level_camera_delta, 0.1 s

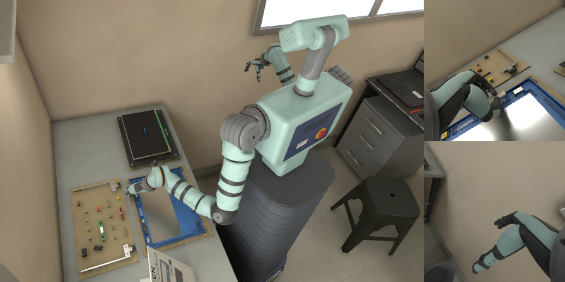R 295 944 1352, 0 100 0, -59 0 81, 81, tips 13 -10 103, 18 89 104, 3 90 105. L -220 1159 745, -12 95 29, 92 0 39, 0, tips 15 -30 91, 15 -47 92, 6 -37 57. Base. Camera 2005, 7 73 68, 100 -9 0

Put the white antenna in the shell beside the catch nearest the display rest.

R500500500 L500504499498501499501t500497499i500502499m500500500 B500500500
